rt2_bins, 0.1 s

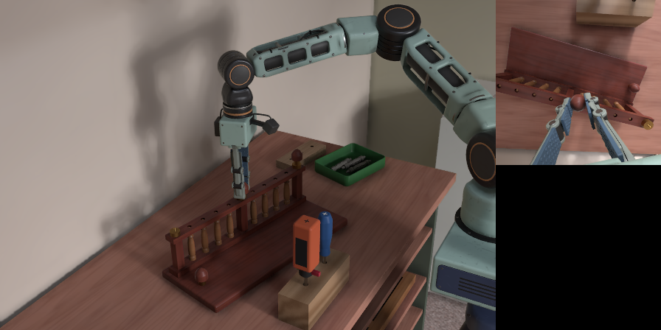R 571 65 175, 0 1 -100, -29 96 1, 26. Base. Camera -139 1143 938, 47 -74 -48, -85 -52 -4

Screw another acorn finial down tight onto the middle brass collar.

0 133 122 132 128 128 128 224 128 128 128
